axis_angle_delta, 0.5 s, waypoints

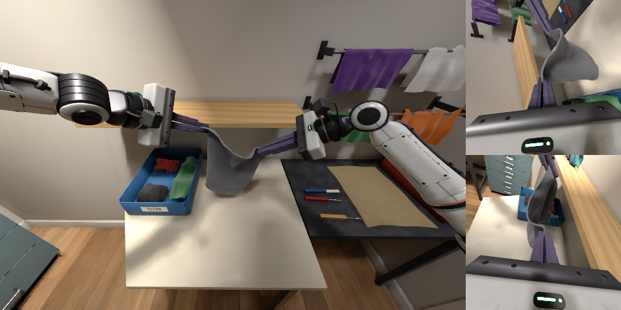R 549 -94 288, 32 74 -59, 94 -19 28, 3. L 568 87 359, 63 -57 -52, -54 16 -83, 3. Base. Head 0 38. Camera 156 -1 576, 79 0 -61, 0 -100 0

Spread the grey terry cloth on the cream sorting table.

right position: 1.5 -2.0 0.5; rotation: -0.99 0.05 0.15 10.1; gripper: 0.0
left position: 0.5 0.0 -2.0; rotation: -0.01 0.96 0.30 17.7; gripper: 0.1
